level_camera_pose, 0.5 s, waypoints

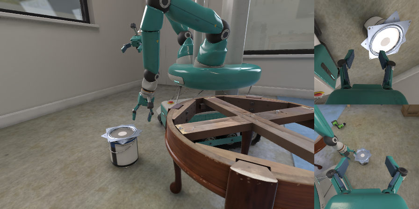R -155 -4 978, -33 52 -79, -93 -1 38, 96. L -89 325 755, -26 96 9, -94 -24 -23, 67. Camera 566, -1 32 95, 100 3 0
R461499494467552421407499538096 L478581439474596509406476477067

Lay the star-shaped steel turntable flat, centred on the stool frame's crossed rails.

L473597441473596509406476477067
